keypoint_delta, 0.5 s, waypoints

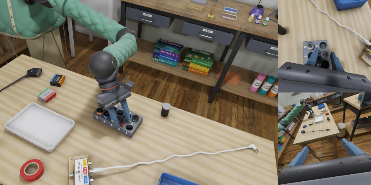R -907 417 605, 83 47 -29, -35 5 -93, 110. L -1 580 461, 36 86 -37, -72 0 -69, 40. Camera 634, 7 69 72, 99 -10 0

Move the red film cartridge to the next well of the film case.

R500500500 L500501500520499519481499481
